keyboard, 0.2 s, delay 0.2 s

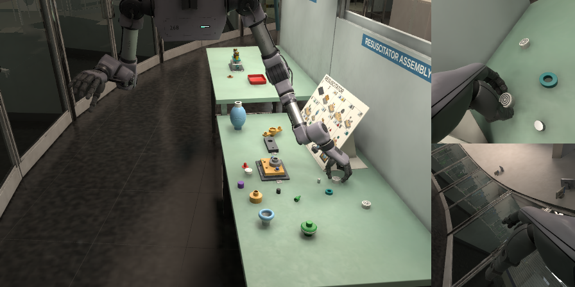R -429 444 1192, -27 65 -70, 16 -69 -70, 96, tips 15 -12 123, 26 105 124, 5 106 125, -16 106 122, -40 102 103. L 502 893 1411, 0 100 0, -90 0 44, 39, tips 15 -19 124, 23 -73 125, 5 -72 125, -11 -40 66, -27 -38 59. Base. Camera 916, -1 45 89, 100 2 0

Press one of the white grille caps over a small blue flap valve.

L> x13 thumb 0 -3 0 index -1 3 0 middle 0 3 0
